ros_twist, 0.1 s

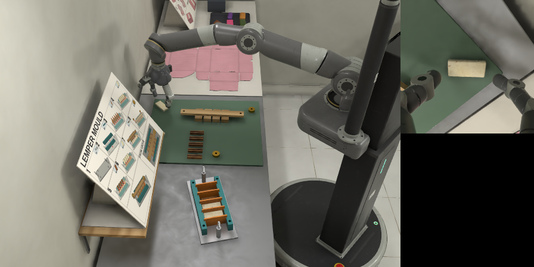R 752 336 63, 2 -1 -100, 99 -11 2, 76, tips 0 -51 176, 30 125 157, 0 49 178, -30 125 157. Base. Camera -472 1307 1269, 52 -52 -68, -72 -70 -2

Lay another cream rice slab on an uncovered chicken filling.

twist: {linear: {x: 0.002, y: 0.001, z: -0.084}, angular: {x: 0.00, y: 0.00, z: 0.00}}
gripper: {position: 0.077}
thumb: {thumb_x: 0.000, thumb_y: 0.000, thumb_z: 0.000}
index: {index_x: 0.000, index_y: 0.000, index_z: 0.000}
middle: {middle_x: 0.000, middle_y: 0.000, middle_z: 0.000}
ring: {ring_x: 0.000, ring_y: 0.000, ring_z: 0.000}
cmd_vel: {linear: {x: 0.000, y: 0.000}, angular: {z: 0.00}}
